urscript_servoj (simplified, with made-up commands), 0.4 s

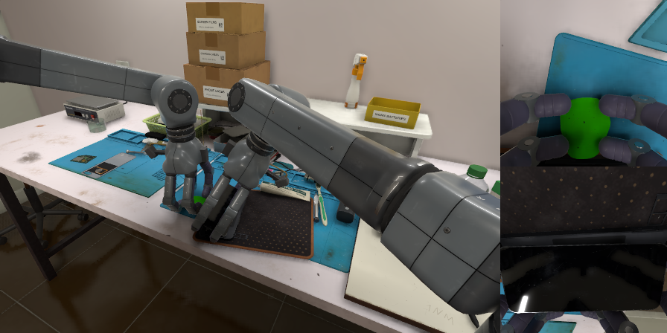R joints 75 -12 -83 67 94 -74 -140, 511 368 34, -28 40 -88, -82 -57 0, 151, tips 22 -90 174, 22 90 174, -22 90 174, -22 -90 174. L joints 12 97 -28 107 -85 70 48, 484 441 4, 3 -5 -100, 82 58 0, 24, tips 22 22 155, 22 -21 155, -22 -23 157, -22 24 156. Torso joints 509. Camera 219 -45 422, 59 63 -50, 73 -68 1
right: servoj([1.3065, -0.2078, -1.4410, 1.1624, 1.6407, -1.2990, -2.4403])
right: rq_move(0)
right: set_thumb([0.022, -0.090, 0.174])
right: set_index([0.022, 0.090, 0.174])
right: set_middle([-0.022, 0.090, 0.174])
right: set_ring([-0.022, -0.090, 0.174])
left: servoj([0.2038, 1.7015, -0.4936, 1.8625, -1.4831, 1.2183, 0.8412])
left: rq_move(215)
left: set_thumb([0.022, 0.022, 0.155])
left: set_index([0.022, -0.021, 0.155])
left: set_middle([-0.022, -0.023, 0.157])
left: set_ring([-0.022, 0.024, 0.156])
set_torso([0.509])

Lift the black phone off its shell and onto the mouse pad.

right: servoj([1.3138, -0.2040, -1.4335, 1.1747, 1.6417, -1.3059, -2.4298])
right: rq_move(8)
right: set_thumb([0.022, -0.087, 0.175])
right: set_index([0.022, 0.085, 0.176])
right: set_middle([-0.022, 0.083, 0.177])
right: set_ring([-0.022, -0.083, 0.177])
left: servoj([0.2042, 1.7027, -0.4942, 1.8635, -1.4827, 1.2174, 0.8415])
left: rq_move(240)
left: set_thumb([0.022, 0.021, 0.154])
left: set_index([0.022, -0.017, 0.154])
left: set_middle([-0.022, -0.016, 0.154])
left: set_ring([-0.022, 0.017, 0.154])
